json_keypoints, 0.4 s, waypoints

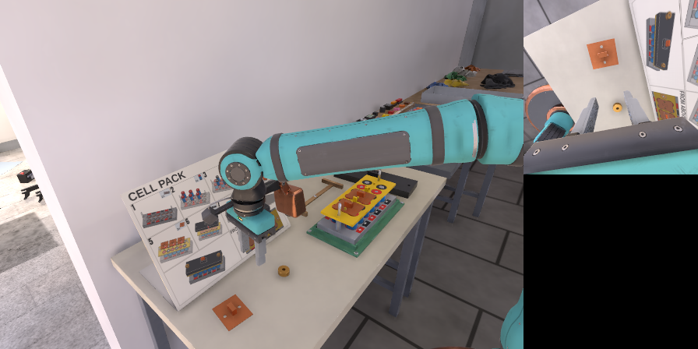R 532 344 132, 1 0 -100, 100 2 1, 46. Base. Camera 93 638 605, 71 -53 -46, -62 -78 -5
{"arm": {"points": [531.4, 344.4, 252.4, 499.0, 343.6, 132.2, 565.3, 344.7, 132.6]}, "base": [0.0, 0.0, 0.000]}

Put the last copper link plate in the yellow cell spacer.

{"arm": {"points": [527.4, 415.3, 186.4, 495.3, 416.7, 66.1, 561.5, 415.9, 66.6]}, "base": [0.2, -0.2, 0.000]}
